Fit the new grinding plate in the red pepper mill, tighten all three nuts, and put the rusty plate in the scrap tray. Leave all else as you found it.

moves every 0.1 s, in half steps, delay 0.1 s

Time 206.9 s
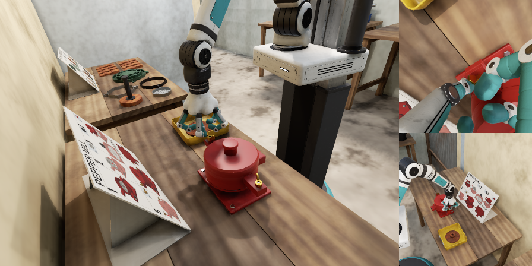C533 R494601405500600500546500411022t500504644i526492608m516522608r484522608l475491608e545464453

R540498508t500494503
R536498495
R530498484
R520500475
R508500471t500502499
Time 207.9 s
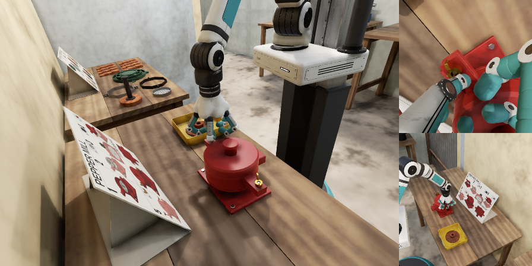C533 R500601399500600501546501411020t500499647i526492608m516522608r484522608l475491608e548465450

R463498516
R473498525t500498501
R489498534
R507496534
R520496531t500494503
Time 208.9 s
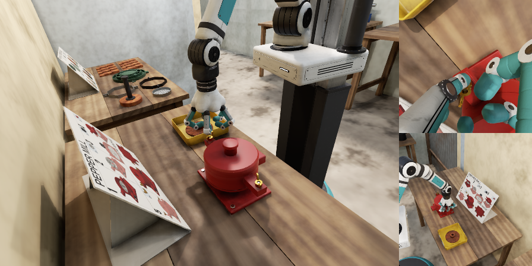C533 R500601407500600500546500411022t500496649i526492608m516522608r484522608l475491608e548462454

R513500473t500503498
R500502472t500504498
R488502475t500505497
R475500480t500505498
R468500489t500505498
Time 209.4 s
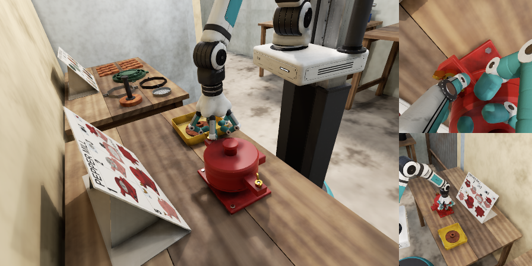C533 R502601400500600501546501411022t500497648i526492608m516522608r484522608l475491608e549464451

R464498501t500504498
R463498510
R470498522t500501500
R482498532t500498501
R496496536
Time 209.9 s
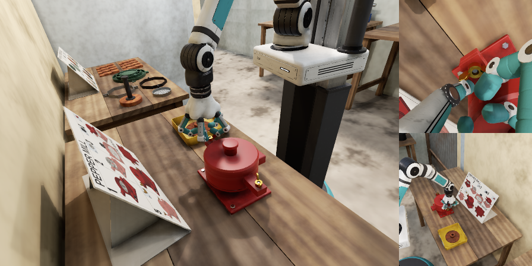C533 R494602400500600500546500411024t500506643i526492608m516522608r484522608l475491608e545466450

R512496532t500493503
R526496522t500495503
R531496514t500493504
R523498509t500494503
Rt500496502
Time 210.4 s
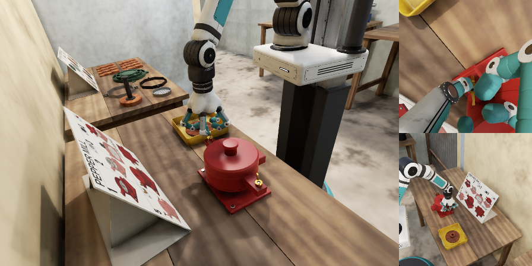C533 R497601406500600500546500411020t500501646i526492608m516522608r484522608l475491608e547463454

hold
R502498499t500501500
hold
Rt500503499
hold
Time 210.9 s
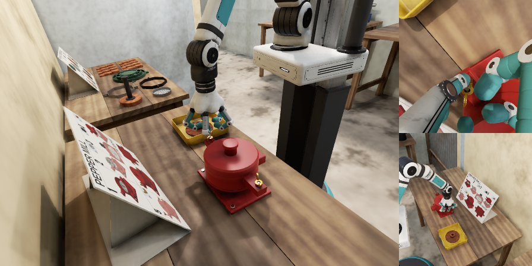C533 R498601407500600500546500411022t500497649i526492608m516522608r484522608l475491608e547463454

R503498501
Rt500502499
hold
hold
R516498498t500503498
R528498494
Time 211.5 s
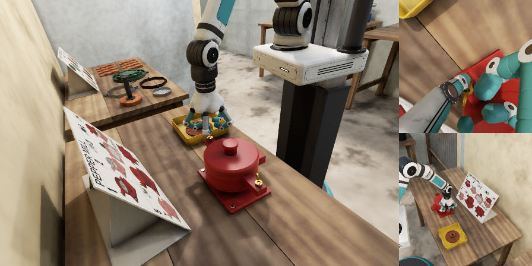C533 R498601406500600500546500411022t500497649i526492608m516522608r484522608l475491608e547463454

R529500487t500505497
R523500481t500507496
R510500475t500507496
R494502472t500506496
R481502477
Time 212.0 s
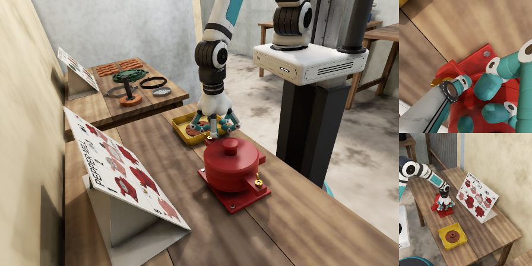C533 R503601402500600501546501411020t500500647i526492608m516522608r484522608l475491608e550463452

R471500485
R465498498t500502499
R465500509t500500501
R472500521t500497502
R482498526t500495503
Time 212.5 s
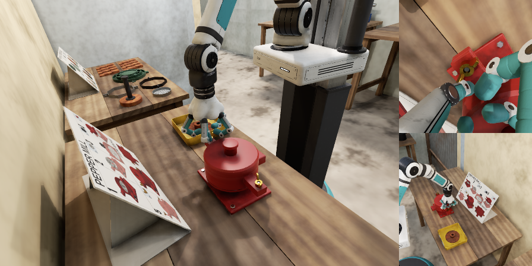C533 R496602399500600500546500411025t500507642i526492608m516522608r484522608l475491608e545466450

R490498525
R496500519t500494504
R502500516t500493504
R506500517t500492505
R510500515t500492505
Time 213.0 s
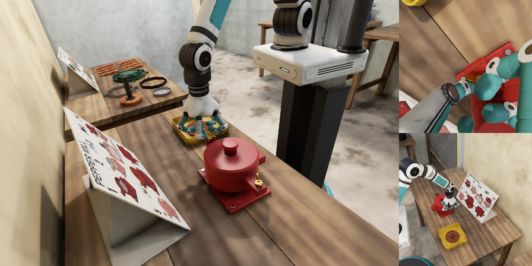C533 R493602403500600500546500411023t500505644i526492608m516522608r484522608l475491608e544465452

R511500513t500492504
R511498513t500494503
R513498512
R515500511
R517500511
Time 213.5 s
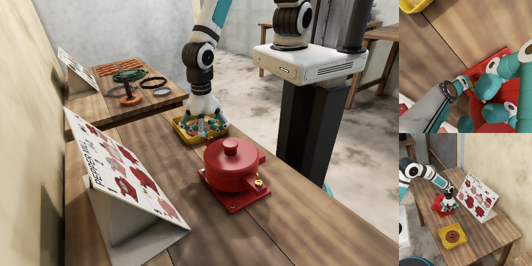C533 R495602405500600500546500411020t500499647i526492608m516522608r484522608l475491608e546464453

R519500510
R521500511
R523500510t500498501
R523502510t500499500
R521502511t500501499
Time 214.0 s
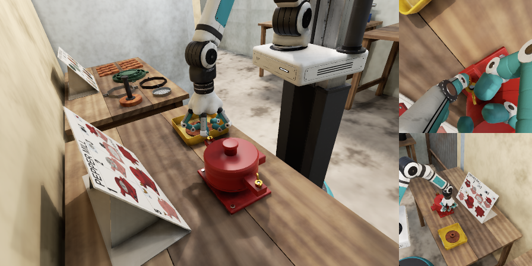C533 R496602405499600499546500411022t500496648i526492608m516522608r484522608l475491608e547463454

Rt500502499
Rt500502499
hold
R518502513t500503499
R511502511t500504498
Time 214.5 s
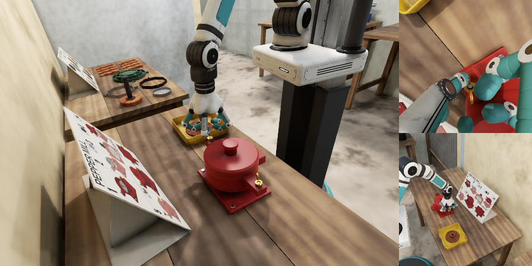C533 R497602405498600499546500411023t500495649i526492608m516522608r484522608l475491608e547463454

R502502510t500505498
R497494510t500506497
R494486507
R495478504
R499474503t500503498
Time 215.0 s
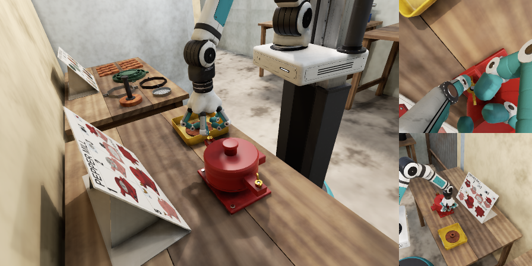C533 R496601406500600500546500411020t500500647i526492608m516522608r484522608l475491608e547463454

R507462506
R513448512t500498501
R530440527
R548438542
R560440552
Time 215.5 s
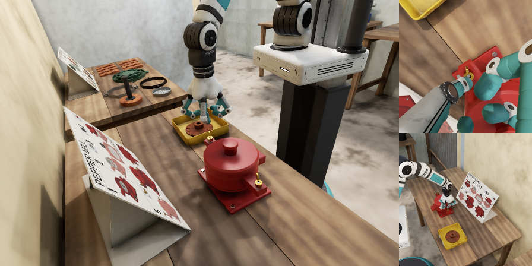C533 R498589409500600500546500411020t500501646i526492608m516522608r484522608l475491608e553457460

R565442557
R566444560
R566444560
R564446555
R558450551
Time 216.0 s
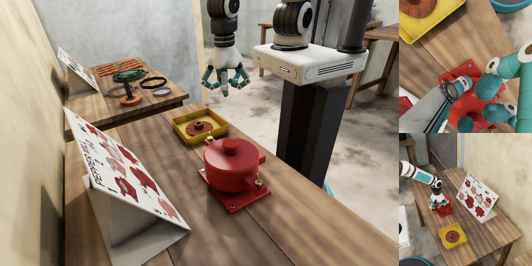C533 R516573424499600500546500411020t500500646i526492608m516522608r484522608l475491608e574447479

R543464539
R526476524
R513488512
hold
hold
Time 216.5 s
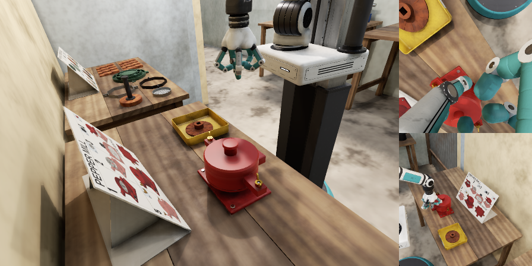C533 R526565433499600500546500411020t500500646i526492608m516522608r484522608l475491608e587445492

hold
hold
hold
R497500503
hold
hold
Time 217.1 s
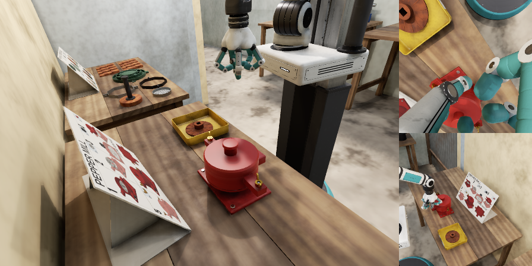C533 R526565433500600500546500411020t500500646i526492608m516522608r484522608l475491608e586445491

hold
Rt500495502i501499504m501501504r500501504l499500504
Rt500473509i509497521m506508521r495508521l491497521
Rt500441509i532489537m520527537r480527537l468490537
Rt500429501i547485533m529540533r471540533l452485533
Rt500442494i550484517m531542517r469542517l450484517
Rt500463490
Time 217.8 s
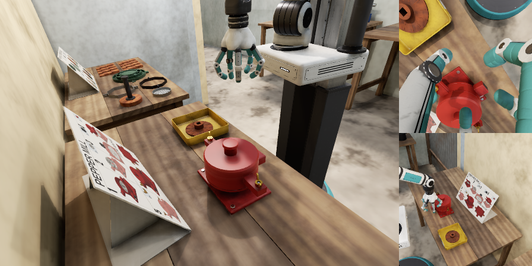C533 R526565433500600500546500411093t500447656i553483644m533545644r467545644l447483644e586445491

Rm509513498r490513498l485495498
Rr497504499l495498499
hold
Rm501501500
hold
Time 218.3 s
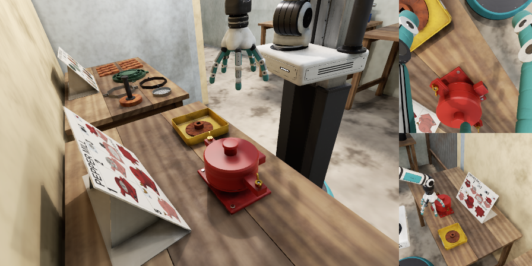C533 R526565433500600500546500411158t500410647i585472647m552572646r447573647l414472646e586445491

hold
hold
hold
hold
hold
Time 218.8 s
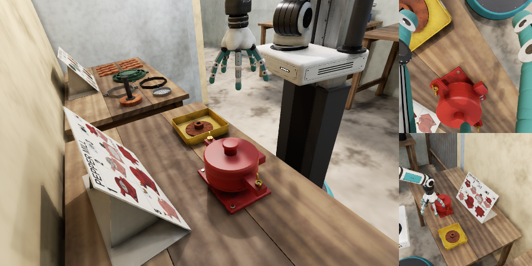C533 R526565433500600500546500411158t500410646i585472647m553573647r447573647l414472646e586445491

hold
hold
hold
hold
hold
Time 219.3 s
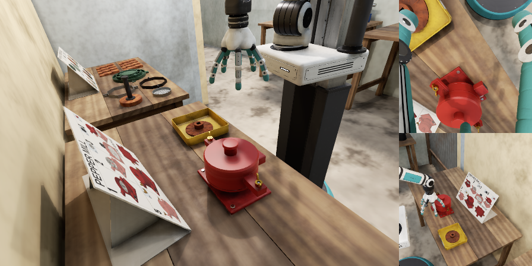C533 R526565433500600500546500411158t500410646i585472647m553573647r447573647l414472646e586445491

done
